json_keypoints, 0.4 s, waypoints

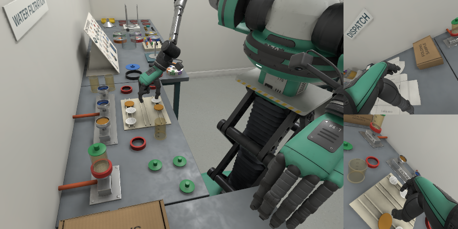R 335 -352 89, 2 -1 -100, 99 -10 2, 35, tips 15 12 124, 15 82 125, 6 43 74, -10 40 66, -21 39 60. L 440 270 287, 1 0 -100, -100 0 -1, 96, tips 15 12 123, 21 -106 124, 4 -106 125, -13 -107 122, -28 -104 102. Camera 714 330 585, -48 -64 -60, -82 57 3
{"right": {"points": [333.3, -351.4, 208.6, 307.8, -349.5, 88.2, 362.7, -355.0, 89.1], "thumb": [14.9, 12.2, 124.4], "index": [14.6, 81.5, 125.3], "middle": [6.2, 43.2, 74.2], "ring": [-9.5, 39.9, 66.0], "little": [-21.0, 39.4, 59.7]}, "left": {"points": [438.6, 269.6, 407.0, 381.5, 270.0, 286.6, 497.5, 269.9, 287.5], "thumb": [15.1, 12.0, 123.1], "index": [21.1, -105.7, 124.2], "middle": [4.0, -106.3, 125.3], "ring": [-12.5, -106.8, 121.6], "little": [-28.1, -104.4, 102.2]}}

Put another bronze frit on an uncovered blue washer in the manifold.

{"right": {"points": [281.0, -358.0, 188.4, 255.3, -354.2, 68.1, 309.9, -362.8, 68.8], "thumb": [15.0, 12.1, 124.4], "index": [14.6, 81.7, 125.3], "middle": [6.2, 43.3, 73.7], "ring": [-9.5, 39.8, 65.9], "little": [-20.8, 39.5, 59.8]}, "left": {"points": [438.6, 269.3, 407.0, 381.6, 269.7, 286.5, 497.6, 269.7, 287.4]}}
